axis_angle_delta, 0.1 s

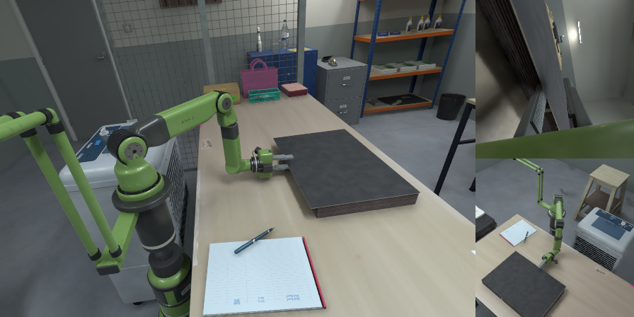R 520 224 63, 100 0 -6, 6 0 100, 32. Camera 254 -634 609, 5 86 -50, 99 -11 -9

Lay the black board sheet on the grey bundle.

position: 0.0 0.0 0.0; rotation: -0.13 0.99 0.11 0.2; gripper: 3.6
